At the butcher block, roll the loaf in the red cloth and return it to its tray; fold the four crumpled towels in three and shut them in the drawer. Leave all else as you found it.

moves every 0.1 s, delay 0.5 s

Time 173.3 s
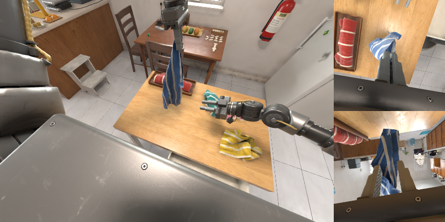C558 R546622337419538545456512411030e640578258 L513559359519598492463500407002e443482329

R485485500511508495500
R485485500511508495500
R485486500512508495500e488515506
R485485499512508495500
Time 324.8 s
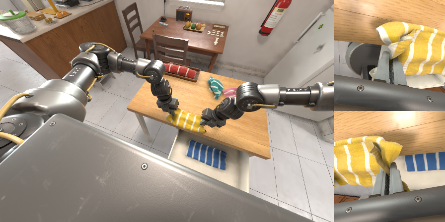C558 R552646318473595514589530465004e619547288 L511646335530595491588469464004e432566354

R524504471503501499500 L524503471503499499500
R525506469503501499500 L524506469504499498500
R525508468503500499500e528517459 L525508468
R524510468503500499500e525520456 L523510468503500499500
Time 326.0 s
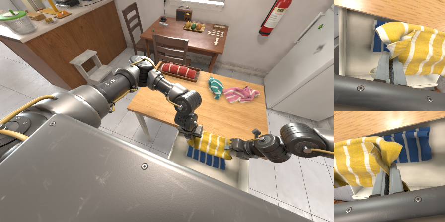C558 R580652285476594523589531467004e648556250 L539652302533594501588469462004e475575345

R503523500 L503524500
R503525500502500499500 L502526500502500499500
R503527501 L503527500
R502528500502500500500 L502527501502500499500
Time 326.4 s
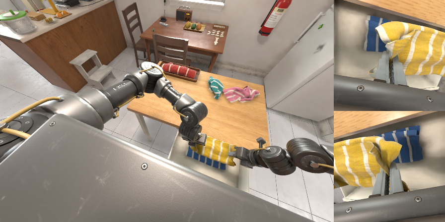C558 R585658280478594527589531467004e652563238 L543658296535594504587469462004e482579341

R502528501502500500500 L502528501
R502527501502501499500 L502527501502500498500
R502526501502501499500 L502526501
R502524501502500499500 L501524500501499499500
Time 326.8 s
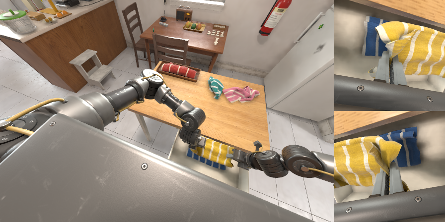C558 R586667279479593529589530467004e651570235 L545667296535593507587470462004e482587338

R502522501502500500500e495513500 L501522501501499499500
R502519501 L500520501
R502518500 L500518502
R502516500 L500516501
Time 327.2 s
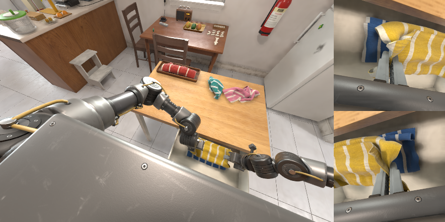C558 R587678280480593531590530468004e650577234 L546678296536593509587470461004e479594335

R502515500 L500515502
R502513500 L499514501
R502512500 L499512501
R502510500500500499500 L498510501501500501500
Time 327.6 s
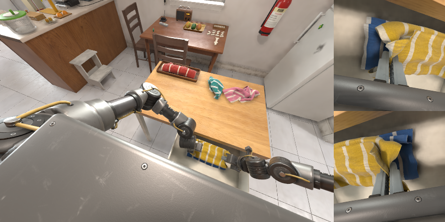C558 R588687280480592533590531468004e647584234 L546687297537592511587469461004e477600332

R502508500500500498500 L498508501e505500497
R502507500 L498507501501500502500e505500497
R502507499499500498500 L498506502e504500497
R503505499499501498500 L498505502501500502500e503502497
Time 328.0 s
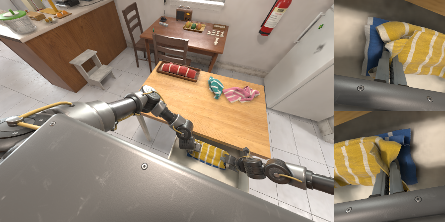C558 R588693280480592533590531468004e646586234 L547693297538592511587469461004e477602331

R503503499499501497500 L497503502501499502500
L497502501
hold
R502500498 L498500501500500501500
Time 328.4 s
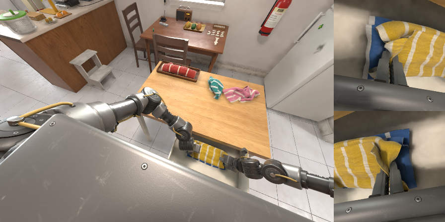C558 R589696281481592534590530468005e645589235 L547696297537592511587470461004e478603329

hold
hold
hold
R503500499499500498510 L497500501501500502510
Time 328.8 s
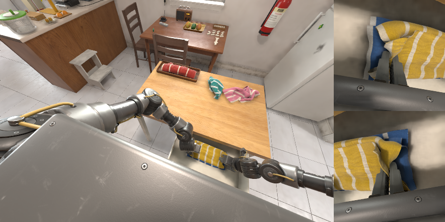C558 R589698281483593533590528468005e644590236 L546698297535593512588472461004e479604328

R503499498498500497512 L497500501501499503512
R503499498498501496500 L497500501502499504500
R503499498498501496514 L497499501502499504517
R501500500499500497500 L498499500502500504500
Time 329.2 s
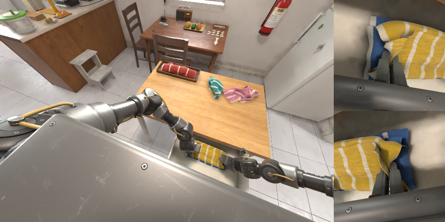C558 R589698281483593533590528467005e644590236 L546698297535593512588472461004e479604328

R501500499499500497500 L498500500501500504500
R503500498499501496500 L497500501501499504500
R504500498498501495500 L496500501501499504500
R507500498498501495500 L493500503502499504500
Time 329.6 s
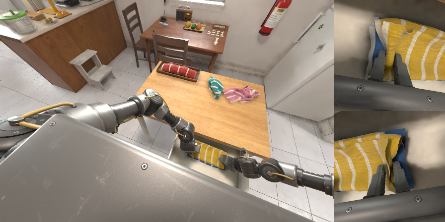C558 R590698280486594531591524466023e644590237 L546698298532594513589475461023e480604328

R508500497498500496500 L491500504502500504500
R511500496498500496500 L489500505502499504500
R511500495498500496500 L488501504502499505503
R511501495498501495500 L488501504502499505500
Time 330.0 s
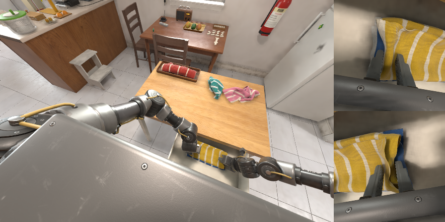C558 R590698280491595530592520466024e643590238 L545698298527595515590481461024e482604326

R510501496498501495500e500497505 L490501504502500505500
R509501497498501495500e499498506 L492500504502500504497
R507500498499501496503e499498506 L494500503501500504500
R503498498e500498503 L496498501501499503500
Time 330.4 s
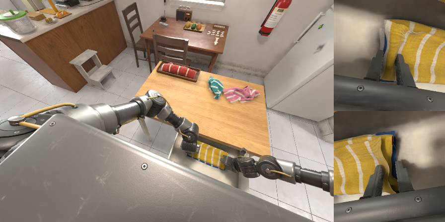C558 R594698278496596527593513465024e643589239 L541698299522596518591486462024e483604326

R501495498499500499504e501497501 L498495499500499501504
R500490497e503495498 L498490497500500500500
R499486497e505492497 L498486498500500500505
R498482496e506490497 L498482497
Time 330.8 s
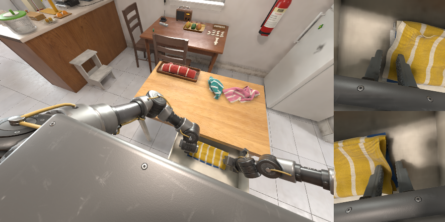C558 R598698277503597525593507463024e643589241 L538698301516597520592493462024e484604325

R498479496e506488497 L498479496
R498476495500500500503e507487497 L498476495
R498477495e506487498 L498477495e510485505
R499485497e504491499 L498485496e510487503
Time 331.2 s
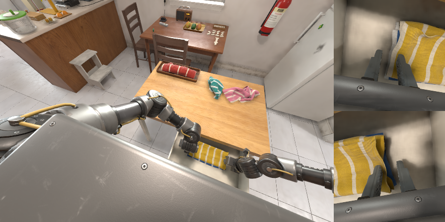C558 R598696276504597524593505463028e643587241 L537696301514597520592494462029e484603325

Re501496500
R500499500
hold
L500500500
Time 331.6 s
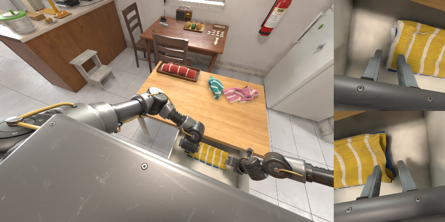C558 R597687274504597524593505463031e646583240 L536687299514597521593494462029e486600327

R499491500500501500500 L500492500500501500500e504491504
R499476500499503500500 L499478500499502500500e511474510
R499462501499504500500 L498466501499503499500e516458515
R499457501498505499500 L496462501499504499500e517450515
R498458500498505499500 L495462502499504500500e513451514
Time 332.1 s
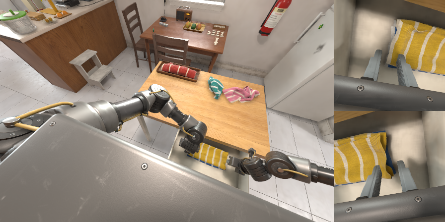C558 R597685274504597524593505463031e647581239 L535685298514597521593495462029e488597328

R498462500498506499500 L495464502498503500500e510453511
R499469500498506500500 L494468502498503500500e506458510
R499476501498506500500 L494471502498503500500e501465510
R499484501498508500500 L494474503499505499500
